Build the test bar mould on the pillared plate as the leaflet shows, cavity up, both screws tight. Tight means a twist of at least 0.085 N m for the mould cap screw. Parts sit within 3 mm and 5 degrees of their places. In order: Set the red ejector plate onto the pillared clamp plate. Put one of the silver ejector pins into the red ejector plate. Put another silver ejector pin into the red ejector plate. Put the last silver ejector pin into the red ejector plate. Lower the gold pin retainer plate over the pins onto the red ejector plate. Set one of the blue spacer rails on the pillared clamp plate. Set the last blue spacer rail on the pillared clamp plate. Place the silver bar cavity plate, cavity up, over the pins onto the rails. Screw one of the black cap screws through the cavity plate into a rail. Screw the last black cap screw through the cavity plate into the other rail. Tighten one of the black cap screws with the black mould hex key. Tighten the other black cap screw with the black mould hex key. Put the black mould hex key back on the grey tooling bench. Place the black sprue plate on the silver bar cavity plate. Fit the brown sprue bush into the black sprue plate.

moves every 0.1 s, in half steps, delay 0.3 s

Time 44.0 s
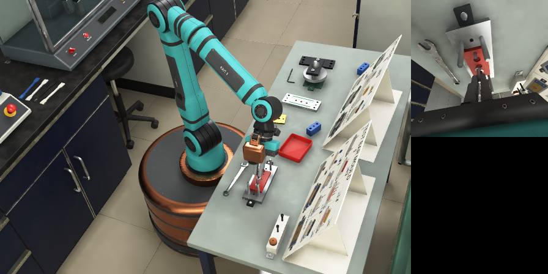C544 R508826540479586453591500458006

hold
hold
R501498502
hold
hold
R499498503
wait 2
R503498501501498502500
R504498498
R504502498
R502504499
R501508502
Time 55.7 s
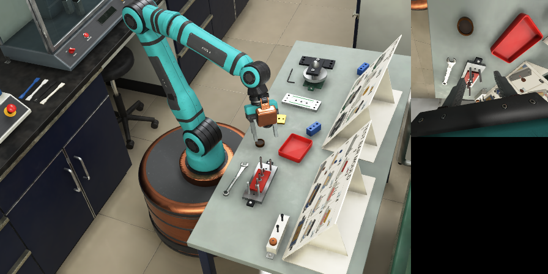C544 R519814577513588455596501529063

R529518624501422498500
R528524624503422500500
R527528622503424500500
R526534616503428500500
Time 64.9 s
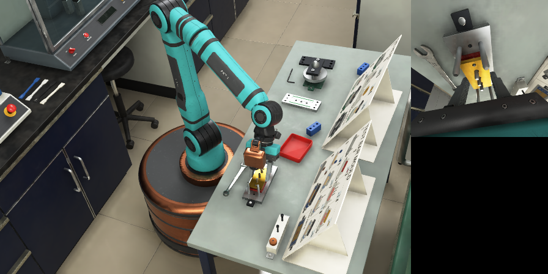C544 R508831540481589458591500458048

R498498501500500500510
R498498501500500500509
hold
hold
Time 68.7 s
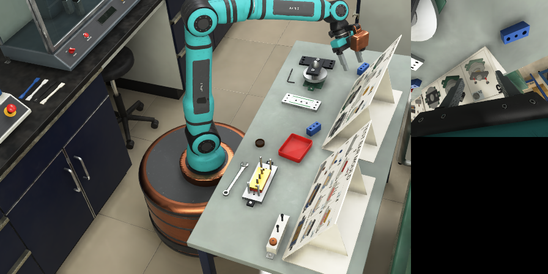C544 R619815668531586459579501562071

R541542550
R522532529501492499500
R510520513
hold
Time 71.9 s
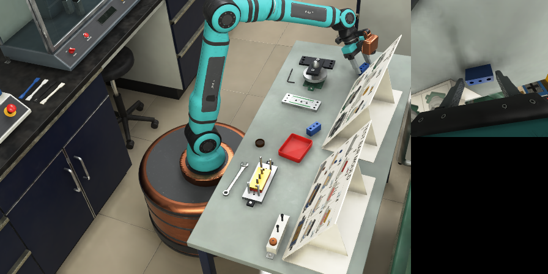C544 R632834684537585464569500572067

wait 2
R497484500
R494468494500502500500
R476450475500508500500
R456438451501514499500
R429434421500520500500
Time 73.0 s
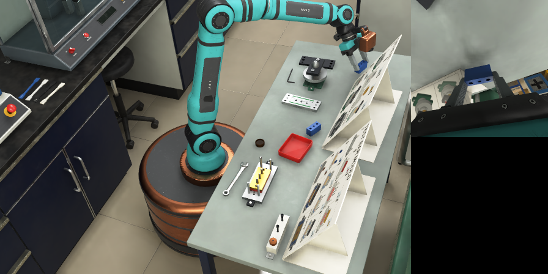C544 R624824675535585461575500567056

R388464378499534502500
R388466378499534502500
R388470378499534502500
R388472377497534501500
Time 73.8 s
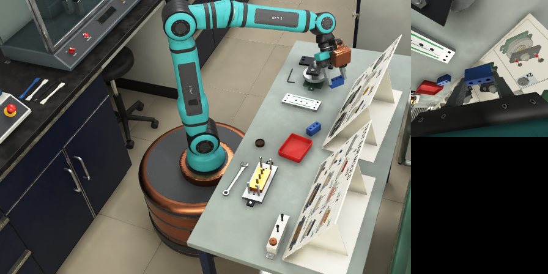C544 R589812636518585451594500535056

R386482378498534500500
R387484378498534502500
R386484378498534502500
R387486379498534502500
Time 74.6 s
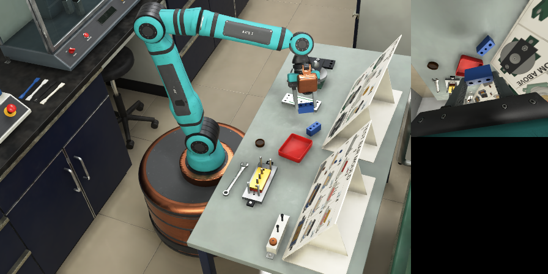C544 R553807596499585448600500498056

R389502381498534502500
R392508385498532502500
R397516392498532500500
R412526407498526501500
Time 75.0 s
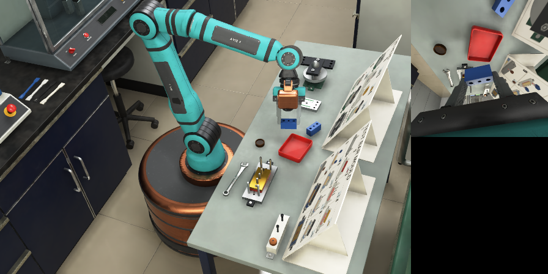C544 R535807576489586449598500478056

R430534427498522501500
R457536455
R476532475
R491520491
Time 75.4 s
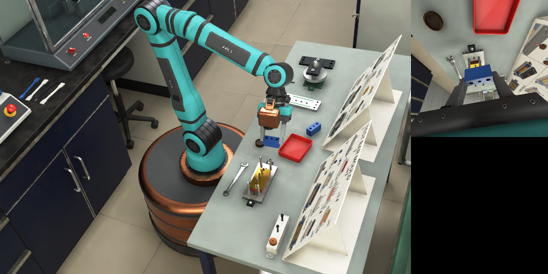C544 R519810559481586452593500462056

hold
hold
hold
hold
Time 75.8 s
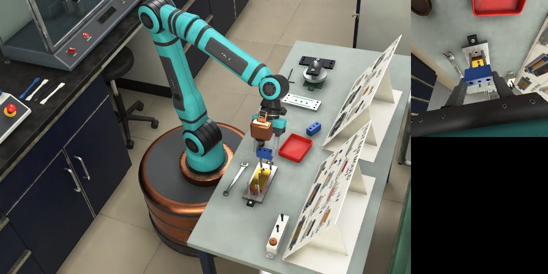C544 R515815554478585452591500459056

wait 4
R499498503
hold
hold
R501500502500502500500
R501502502
R500506500
R500508500
R498512501
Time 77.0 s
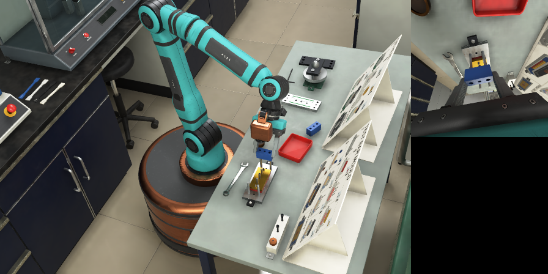C544 R515816554478585453591500458056

R499516503
R499526503
R499534503
R499540503
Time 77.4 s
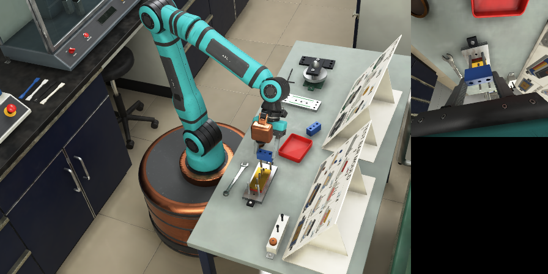C544 R515818554477585453591501458056

R499542503
R499542503
R499542503
R499532503
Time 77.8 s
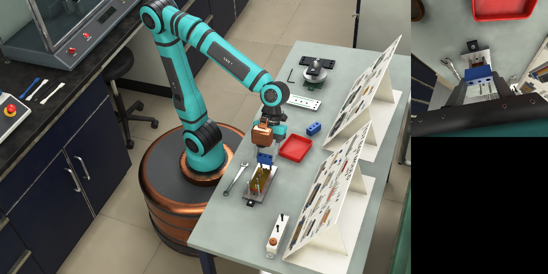C544 R515824554477585452591501458056

R501520502
hold
hold
R499500503
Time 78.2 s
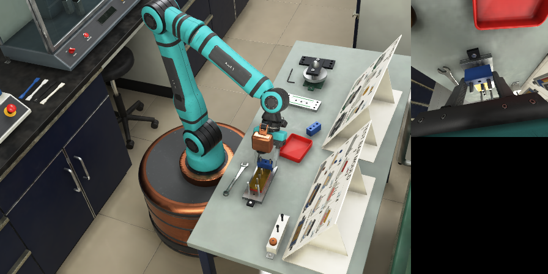C544 R515830554478585453591500458056

hold
hold
R499500503500500500510
hold
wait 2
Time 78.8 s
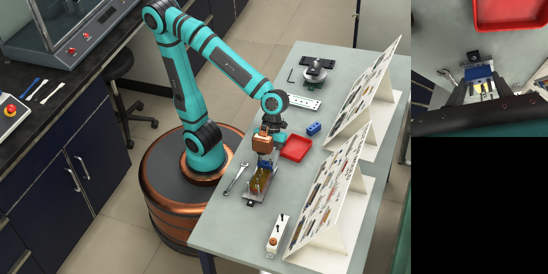C544 R515831554478585452591500458056

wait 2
R498484501
R501466502500498500500
R512440512500492500500
R527422525500482500505
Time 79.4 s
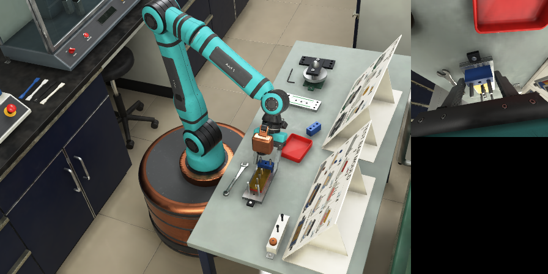C544 R515831554478585452591500458066

R553422549500468500500
R576432568502452499500
R592452583502442499500
R601468589502436499500
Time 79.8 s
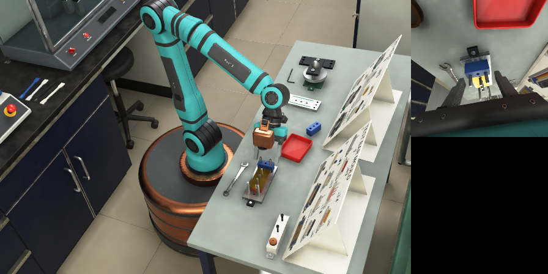C544 R518822556480585451593501463071

R604484594502434498500
R607494595504434498500
R607506597504434498500
R606514599504434498500
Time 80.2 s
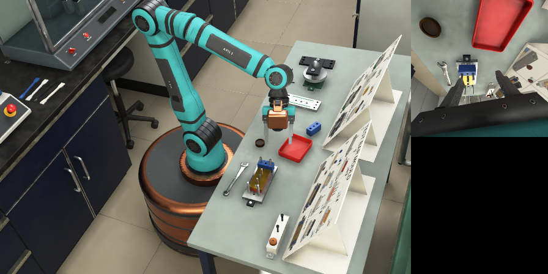C544 R533814569496585448600501494071

R603522597502434498500
R597528593502438499500
R584534578503446499500
R567538563503458499500
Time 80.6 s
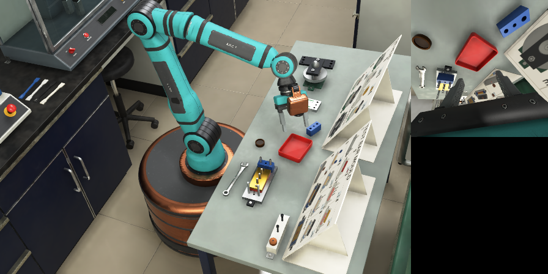C544 R550815585515586451595501531071

R544536544503472499500
R526532526501482498500
R511520513
hold
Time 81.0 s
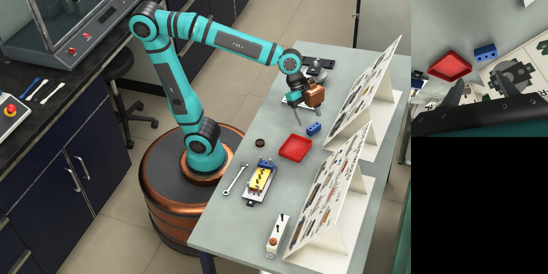C544 R564820597528587458582501557071

hold
hold
hold
hold
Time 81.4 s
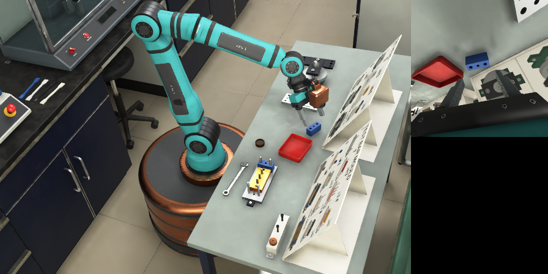C544 R566824600531586460579500562071

hold
R499508502
R499518502
R499530502502500501500
R499538502
R499540502
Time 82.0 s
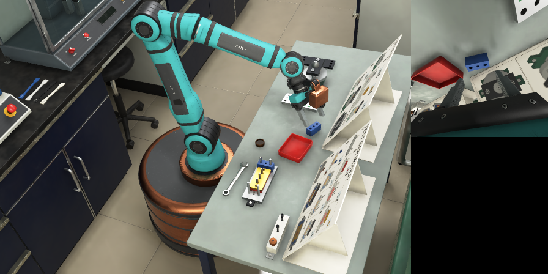C544 R566825600531586460579500561071

R499538502
R499530502
R499520502
hold
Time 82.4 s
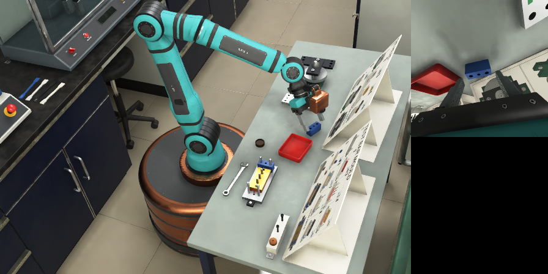C544 R566832600530587461579500561071

hold
hold
R498498499500500500470
hold
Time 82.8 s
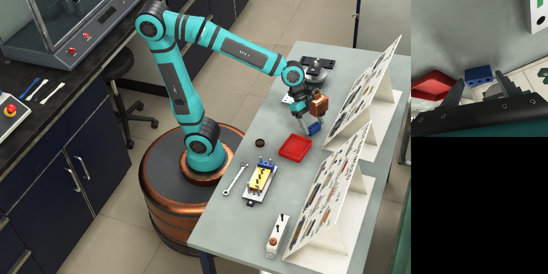C544 R566834600530587461579500561071

hold
R499498502
hold
hold
R497486500
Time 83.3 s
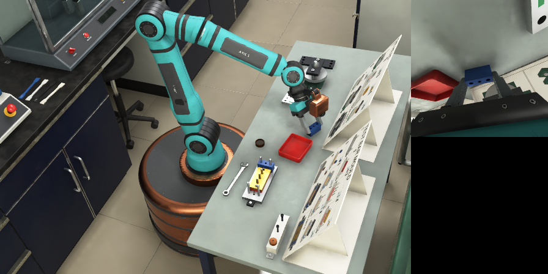C544 R566834600530587461579500561056

R495470496500502500500
R480450480500510500500
R462438458500518500500
R437432430498530499500
R422434410497538500500
R410440396497544501500
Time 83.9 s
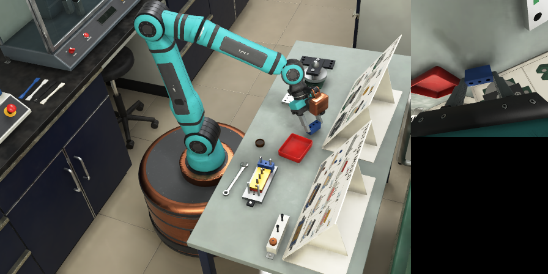C544 R565830598529587461581500559056

R406448391499546502500
R401456389499548502500
R400460387497548501500
R399466387497548501500
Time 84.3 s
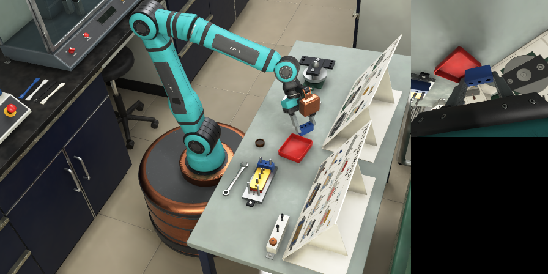C544 R553820584521587455591500542056

R400468386498548501500
R400472387498550502500
R400476386498550502500
R398480388498550502500
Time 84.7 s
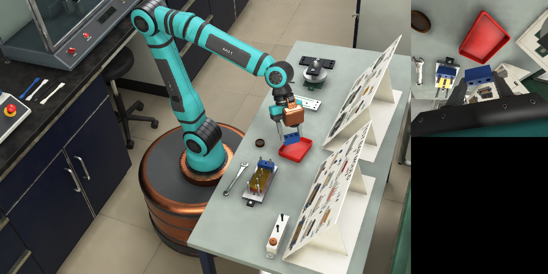C544 R537814565508587451599500516056

R398484388498548502500
R401492392498548502500
R408500399498546500500
R422512415498538500500
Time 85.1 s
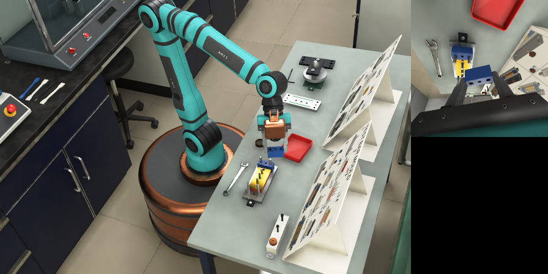C544 R520810547495587451599500488056

R436520431498530501500
R457526456499520503500
R476526477
R491518493
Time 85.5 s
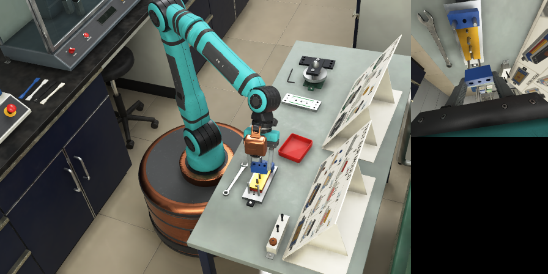C544 R506811530483587454594499465056

hold
hold
hold
hold
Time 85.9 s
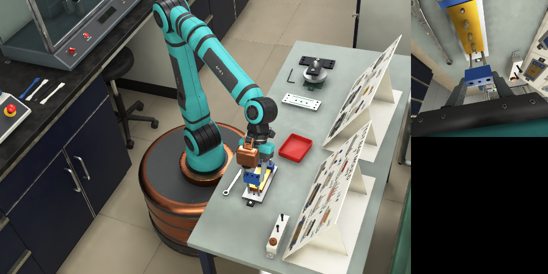C544 R502815526479587455591500459056

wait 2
R500502500499500498500
R500506500
R500510500
R501512502
R499514503
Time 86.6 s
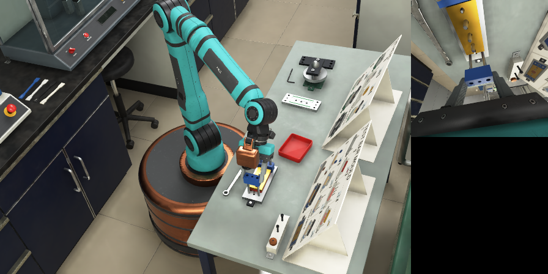C544 R502816526480587454591500459056

R499518503
R499526503
R501534502
R501538502
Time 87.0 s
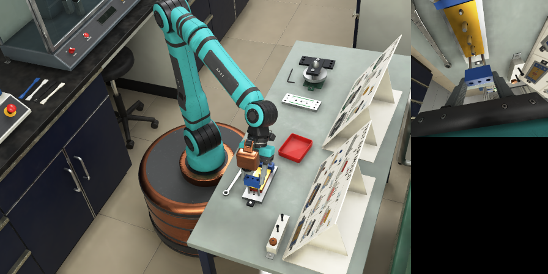C544 R502818526480587454591500459056

R499540503
R498542501
R498542501
R500532500
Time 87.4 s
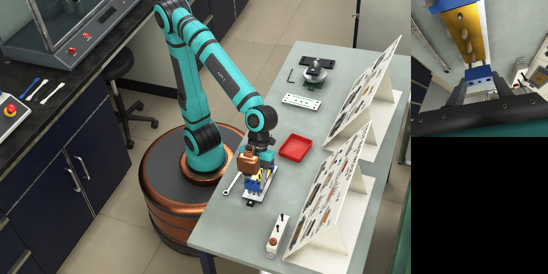C544 R502824526480587454591500459056

R501518502
R501508502
hold
hold
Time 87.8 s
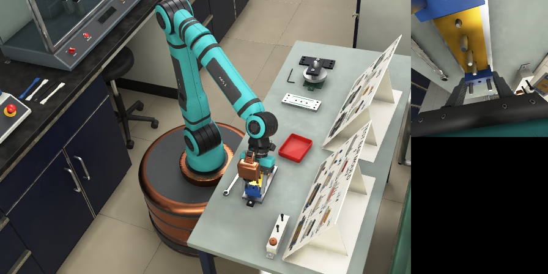C544 R502831526479587454591500459056

R499500503500500500510
hold
hold
hold
hold
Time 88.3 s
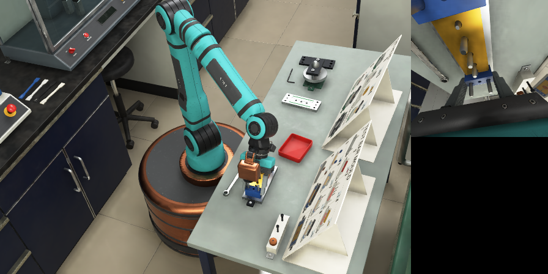C544 R502831526479587455591500459066

R500496500
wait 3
R499484503
R500470504
R506454517500496500500
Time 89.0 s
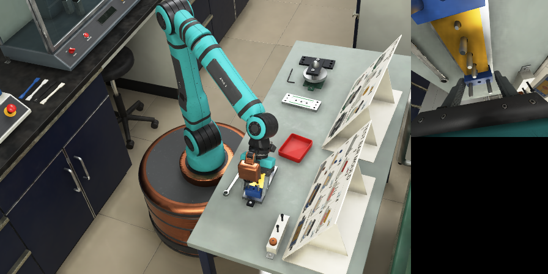C544 R502831526479587454591500459066

R516444535500488500505
R532442565500476500500
R547446593499466498500
R558458615501458497500
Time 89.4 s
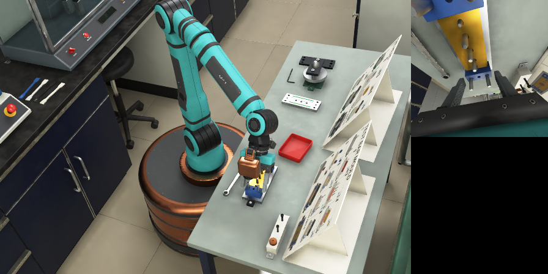C544 R503825528480587454592500460071

R563466625501454497500
R565476627502452499500
R566480630502450500500
R567486632502450500500
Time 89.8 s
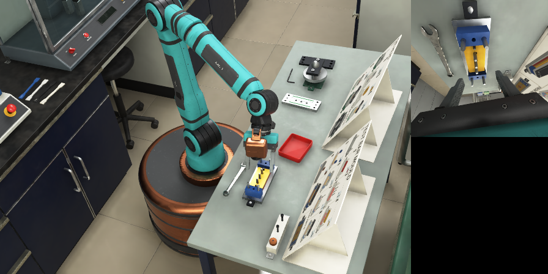C544 R512818544491587451598500481071

R568490632502450500500
R566494633502450498500
R565496634502450498500
R566498636502452498500
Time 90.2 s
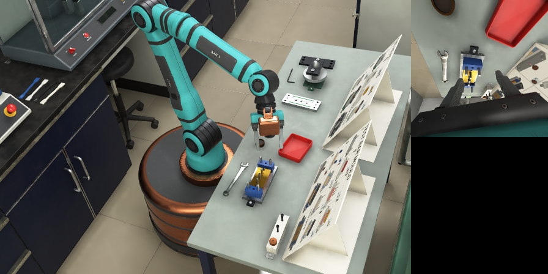C544 R523815565504587450600500508071

R567500636502452498500
R568504635502450499500
R567506636503450499500
R566508635502450501500
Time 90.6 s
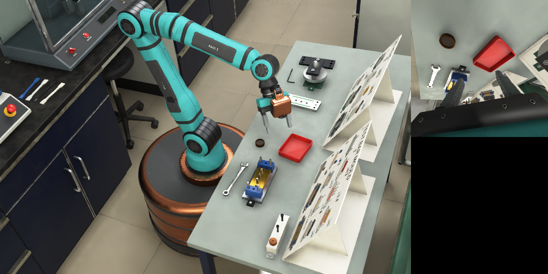C544 R534814587517587454594500535071

R567510637503450499500
R567514637503450499500
R566520636503450500500
R562524630503454500500
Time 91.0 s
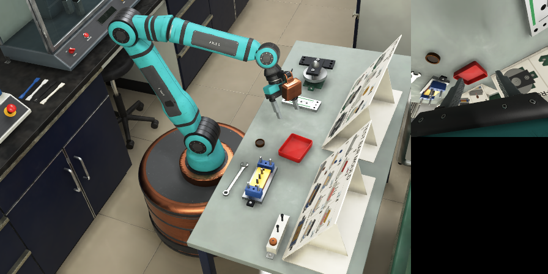C544 R545816609529587460580501560071

R557530621503456500500
R549534603501462499500
R538538584502470499500
R526534558502480499500
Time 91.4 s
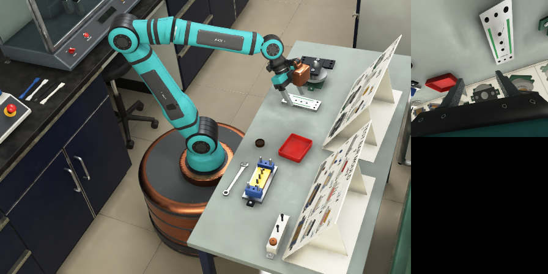C544 R555819630538587470562500579071

R514530534
R507518515
hold
R499502503500498500500
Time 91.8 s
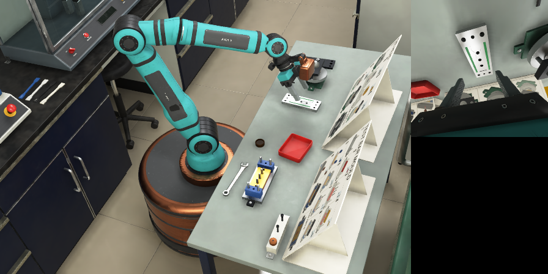C544 R561825641542587475550500586071

hold
hold
hold
hold
